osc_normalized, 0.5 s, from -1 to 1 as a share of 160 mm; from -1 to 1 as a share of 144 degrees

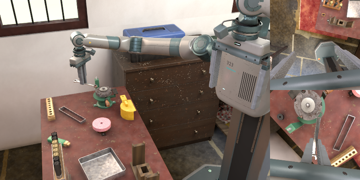R 492 -758 146, 0 2 -100, 92 39 1, 13. L 501 202 546, 0 0 -100, 0 -100 0, 128. Base. Camera 1123 572 972, -51 -68 -52, -79 61 -1

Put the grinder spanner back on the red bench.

[0.079, -0.093, -0.626, 0.001, 0.000, -0.006, 1.00, 0.000, 0.002, 0.000, 0.000, 0.000, 0.000, -1.00, 0.000, 0.000, 0.000]
